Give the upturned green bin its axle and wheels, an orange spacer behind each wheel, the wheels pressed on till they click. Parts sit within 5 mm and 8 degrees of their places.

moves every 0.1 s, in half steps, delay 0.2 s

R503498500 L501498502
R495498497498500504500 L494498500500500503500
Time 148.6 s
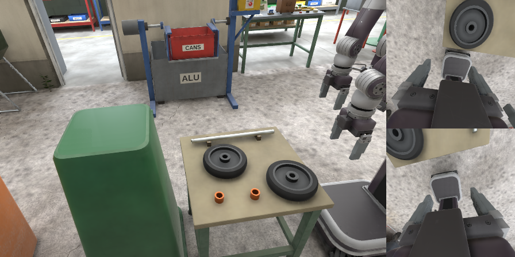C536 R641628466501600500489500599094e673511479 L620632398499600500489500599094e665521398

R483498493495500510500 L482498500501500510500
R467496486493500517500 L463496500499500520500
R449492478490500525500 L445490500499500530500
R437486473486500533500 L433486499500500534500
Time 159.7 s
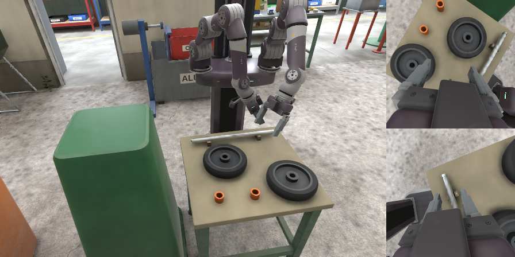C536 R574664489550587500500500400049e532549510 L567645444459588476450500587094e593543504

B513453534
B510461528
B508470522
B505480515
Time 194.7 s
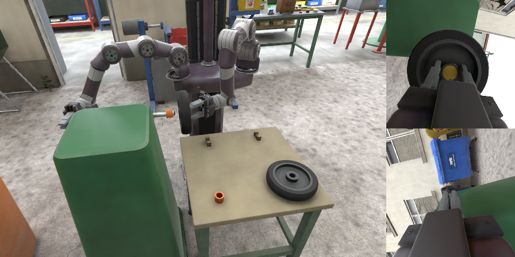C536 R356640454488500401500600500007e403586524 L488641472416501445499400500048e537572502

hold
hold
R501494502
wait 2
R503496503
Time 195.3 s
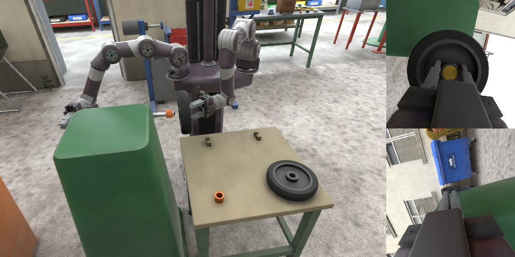C536 R357640454487500401500600500007e403585524 L488641472416501445499400500048e537572502

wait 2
L496494501
L489494499
L480494499
L475494498
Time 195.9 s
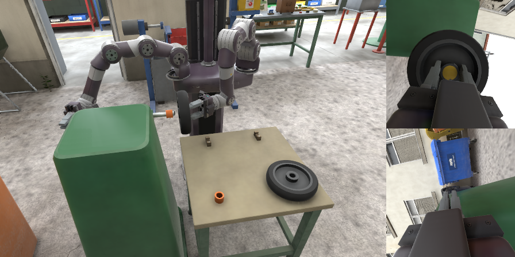C536 R357640454487500401500600500007e403585524 L487640471416501445499400500048e536571503

L470494496
L466496498
L461496497
L456496495
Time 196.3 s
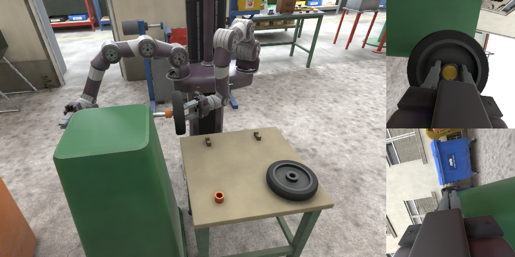C536 R357640454487500401500600500007e403585524 L480640470416501445499400500048e531572505

L459496496
R508500501 L459496496
L475498498
L487498500
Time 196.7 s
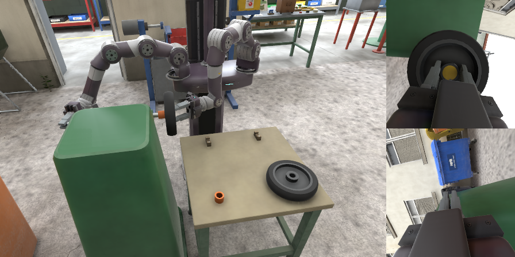C536 R356640454487500401500600500008e403585524 L471640469416500445500400500048e526572508

L496498501
L498498501500500500524
hold
hold
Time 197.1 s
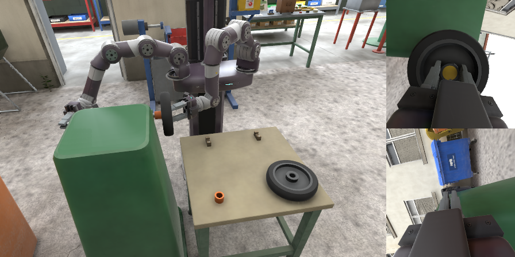C536 R356640454487500401500600500007e403585524 L469640469417501445500400500048e525572509

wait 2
R503494500
R500486500500498500500 L501496502
R496464501500496503500 L513496502
R494440502501494507500 L528500505500500497500
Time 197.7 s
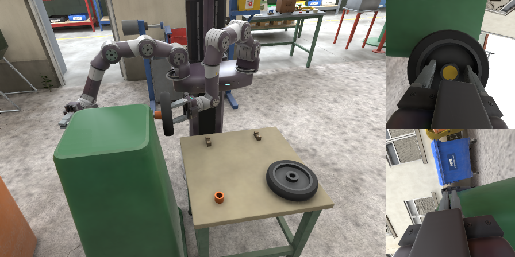C536 R356640454487500401500600500008e403585524 L469640469417500445500400500072e525572509

R500416503502488514500 L545502506498502491500
R510400502503482521500 L558504503497504484500
R521396500504478526500 L561506495496504474500
R528400499504476529500 L565508486494506468500
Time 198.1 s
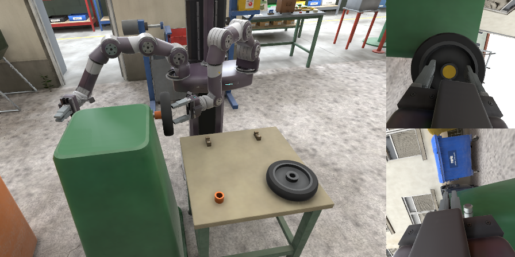C536 R356625454494500400492600501007e405574526 L476640469416504446495400501072e531569506

R536408496504476529500 L576510474494506466500
R543416492504476529500 L586512465494506463500
R552426490504476529500 L594512459494506466500
R556436488504476529504 L597512456494506468500
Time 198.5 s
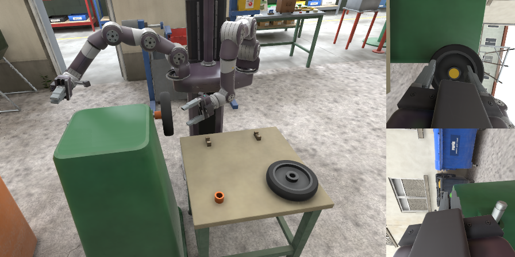C536 R362604453511505401471596501007e410561526 L491642465417521448472404506072e546561502

R562444486504476529500 L598514455495506470500
R568452484504476529504 L597514453495504470500
R572460480504474529500 L599514452496504471500
R575468480504474529504 L597514450496504474500
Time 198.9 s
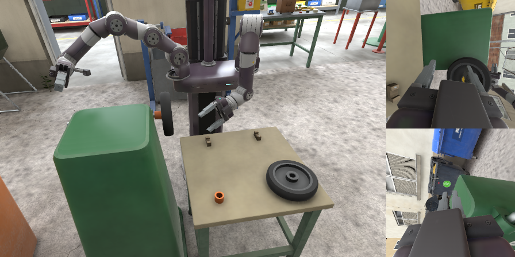C536 R375591449527512405450587497016e417551525 L513646455422539451450414512072e563556499

R580478479504476529500 L597514450496504474500
R584484475504476529504 L597514450495504473500
R588490474504476529500 L597516450495502473500
R590498473504476529504 L594518450496502474500
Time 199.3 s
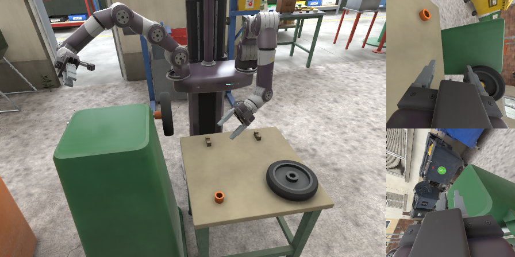C536 R390586444539521410436576490020e424546522 L531649445428550452436425517072e573556498

R591504471505474530500 L594518450496504474500
R594510471505474530504 L596518449495504473500
R596516470504476529500 L596520449494504471500
R596522470504476529504 L594522450495504470500
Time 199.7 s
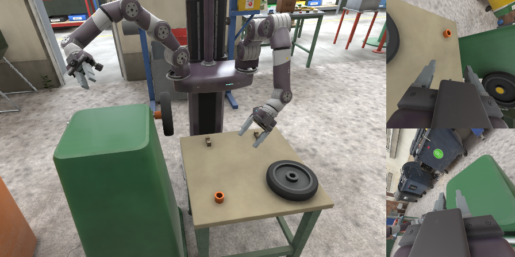C536 R412586437549536421422558478032e436538517 L556654432439564452422442522072e585559495

R596528470504476529500 L594524450494504468500
R597532469504476529504 L592526450492504467500
R596534467505478527500 L584530454494504466500
R594538469505478527504 L574532460494504463500
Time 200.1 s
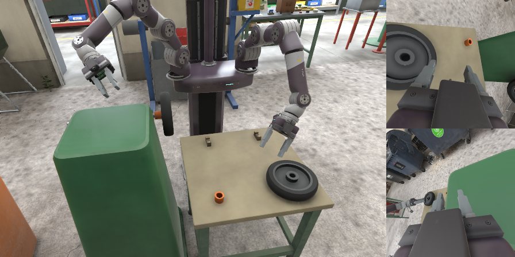C536 R433592429553550432416541464040e446535513 L577659421454574451411463528072e592565492

R590542470502478527500 L558532469493506464500
R589546471502478527504 L540528479492506467500
R589550471505478527500 L522524489496504474500
R587552469505478527504 L507516496497502484500
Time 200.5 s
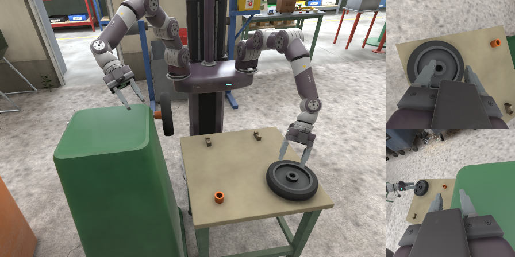C536 R453602421552563443416524451048e455535507 L592666412472581449406489534072e593571489

R584554469502478527500 L500508500498500491500
R583556471504478526504
R581558472502480524500
R579562472501484520504
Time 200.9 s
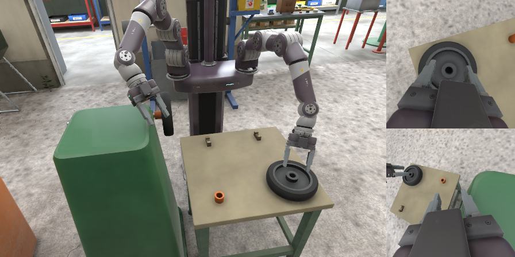C536 R472614414547576454423509437056e464539497 L595669411481583448406500535072e592572488

R577564470500490513500
R576566469501496507500
R575570470
R571572473
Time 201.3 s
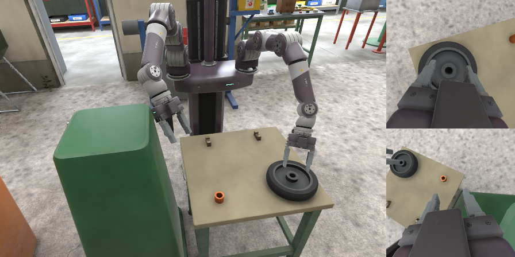C536 R490628407541583461430500429060e473547487 L595669411481583448406500535072e592572488

R567574474
R564578476
R560584477
R553590478
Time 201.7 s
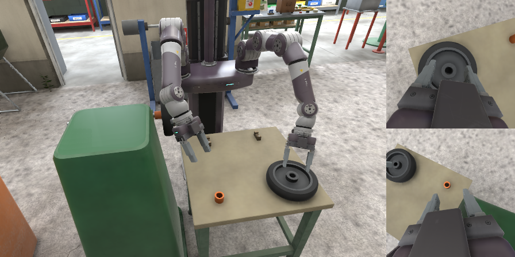C536 R506645400540583461430500428060e481560478 L595669411481583448406500535072e592572488

R542594482
R534592487
R520578493
R510558496
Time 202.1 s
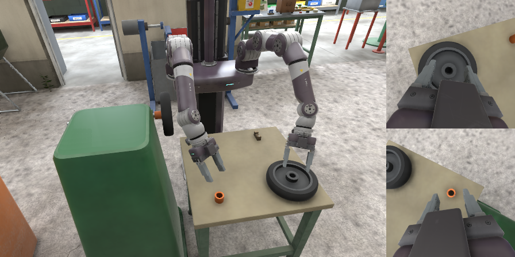C536 R517665395540583462430500428060e487577472 L595669411481583448406500535072e592572488

R502530499
R497508500
hold
hold
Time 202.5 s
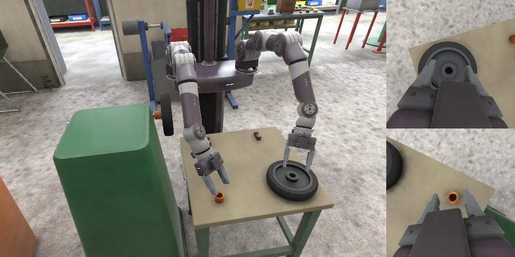C536 R520675394540583461430500429060e489584470 L595669411481583448406500535072e592572488

hold
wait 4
R497500503
hold
hold
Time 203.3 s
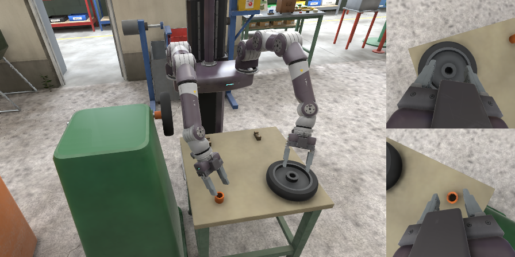C536 R519676394540583461430500429060e488584470 L595669411481583448406500535072e592572488

hold
R501512502 L498510501
R502528499 L497526503
R503544497 L496542501
R503554497 L497552500
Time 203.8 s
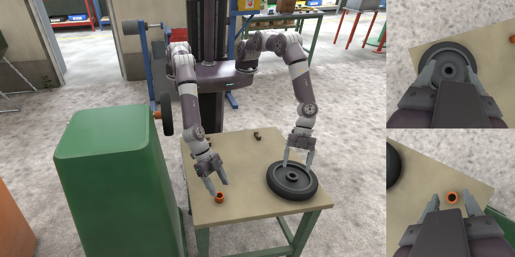C536 R519678394540583461430500429060e488588469 L595671411481583448406500535072e592574488

R500548500 L498546501
R500534503 L500532503
R500518503 L498518504
hold
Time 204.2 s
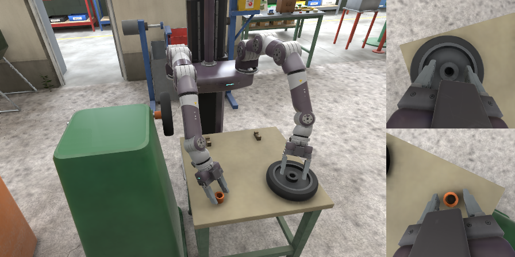C536 R520689393540583461430500429060e489597468 L594682411481583448406500535072e592583486

hold
hold
R500500503500500500460 L500500503500500500460
R500500503500500500460 L500500503500500500460
R500500503500498500460 L498498501500500500460
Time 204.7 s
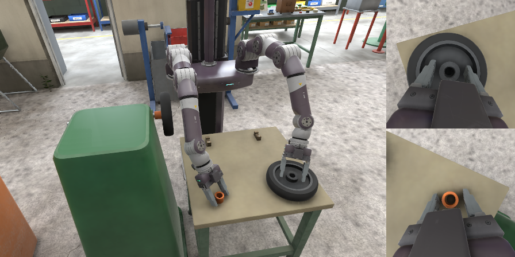C536 R520690393540583461430500429060e489598468 L594683411481583448406500535072e592583486

R500500503500498500490 L498498501500500500490
R500494503500500500490 L498494501500500500490
R500484503500500500490 L498484501500500500490
R498462501 L500462506500500503500
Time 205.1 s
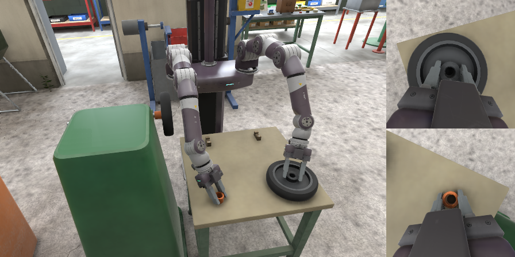C536 R520690393540583461430500428035e489598468 L594683411481583448406500535048e592583486

R497436505 L502434509498500504500
R494412508500502497500 L506418516499498511500
R491398513503502495500 L510418523500494521500
R487394519508504488500 L513428531501492528500
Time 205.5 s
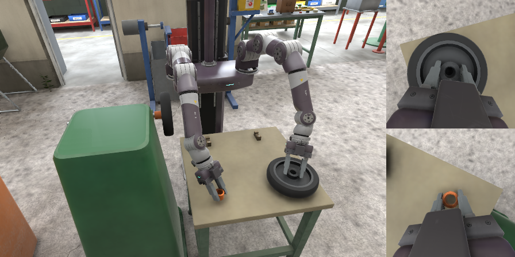C536 R520680393540583461430500429035e488586470 L594675412479583448406497534048e593574488

R483394526511506480500 L516438539502492533500
R476396531515508474500 L518444545502492536500
R472398538515510471500 L520448551503490537500
R467402544516510470500 L520450557503490537500
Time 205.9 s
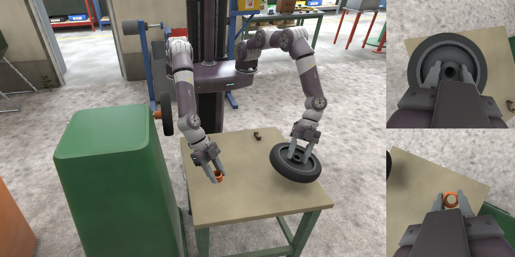C536 R516658397548580463427512432035e483568475 L598662420463577448407475529048e600566495

R462406551518508469500 L521454561503492537500
R458410555518510469500 L522458563503492537500
R455414558517510467500 L522460565503490537500
R453418562517510467500 L522462568502490536500
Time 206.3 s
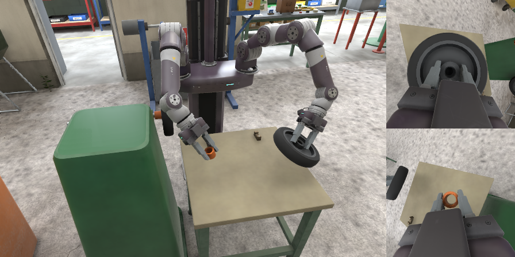C536 R509637407562571467428536441035e474553483 L602653432446566448417449521048e610562502

R451424566518510469500 L523466570503490537500
R448430569518510469500 L522468568503490537500
R447436570518510466500 L521472567503492537500
R447440570518510466500 L521474564503492537500
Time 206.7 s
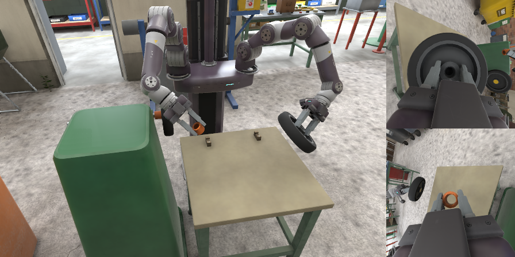C536 R499620421575559469434559453035e465543494 L608646447434551445432428513048e619561511

R445446568518510466500 L518478561501490538500
R448452566517510467500 L517480557501490538500
R450456564517510467500 L516484552503490537500
R453462562518510466500 L514486546504490539500
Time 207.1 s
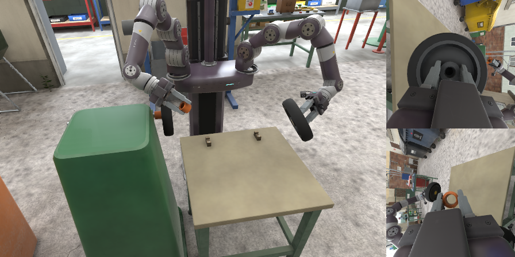C536 R488607436585542468448579467035e457537503 L612642460426533441454411508048e627565518

R456466556518510466500 L508488540503492540500
R461472550517510467500 L508492530503492537500
R466478543517510467500 L506494522502490536500
R470482536517510467500 L503494516501492528500
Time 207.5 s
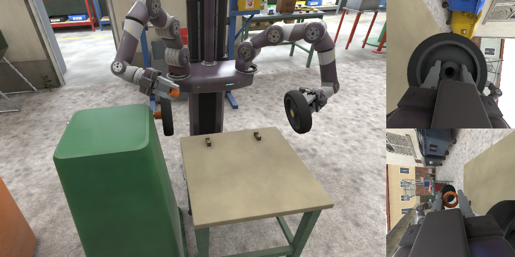C536 R479599449590525464467593481035e451536509 L615640470423514437480402502048e634572523

R475486529517510467500 L499496508501496520500
R481490521515510468500 L498496504499498511500
R491494513512508474500 L497496503500498506500
R494496508508504482500
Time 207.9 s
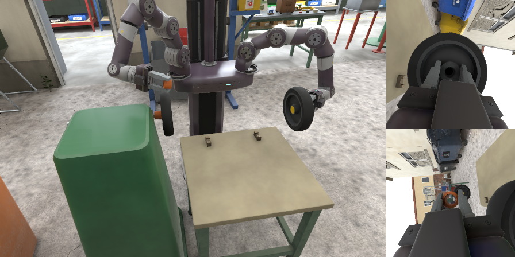C536 R474596456591507458490599495035e446538511 L616640472425501434499400500048e636577524

R495498504505502493500
hold
hold
B498496499
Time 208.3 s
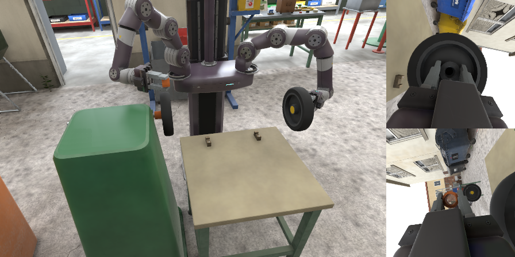C536 R473596457590500456500600500035e445539511 L616640472426501433499400499048e636577524

B491486497
L495492504497500503500 B483473494
B477463491
B476461490
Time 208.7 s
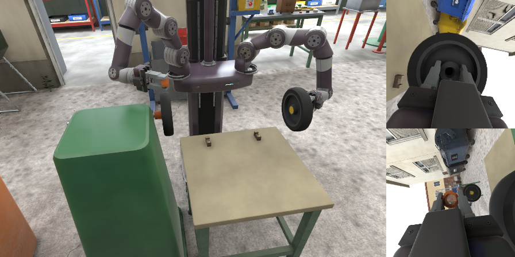C536 R471596458589501455499600500035e442539512 L614641473425501433500400499048e633577525

L497496500 B480467492
B487479495
B495491498
B499493500
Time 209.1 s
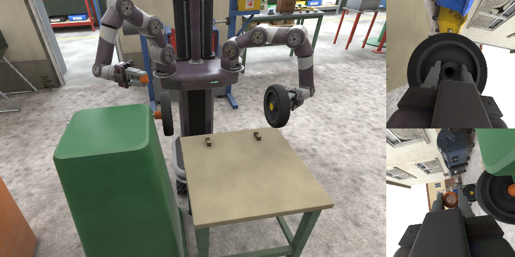C536 R447596469588500453500600500035e421539523 L591640479424500435499400500048e613578530

B500486501
B500475501
B499465502
B498457503
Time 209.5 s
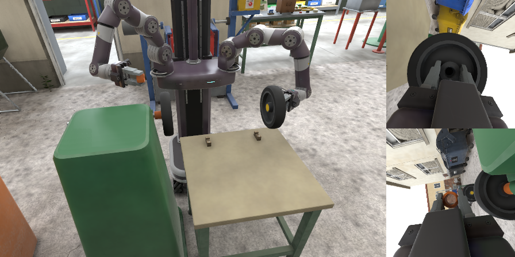C536 R444595468588501453499600500035e415539522 L588641479424499436500400500048e607577530

B498450503
B499444503
L498494501 B498439503
B498435504
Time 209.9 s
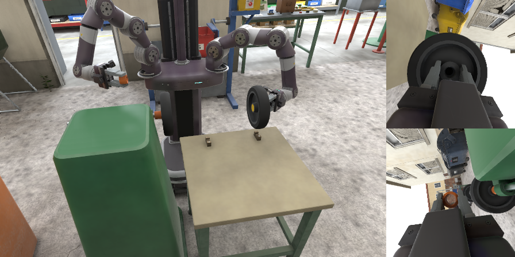C536 R424596467588500453500600500035e394539520 L568641478424500435500400500048e586577529

B498433504
B498433504
B498434504
B498437504
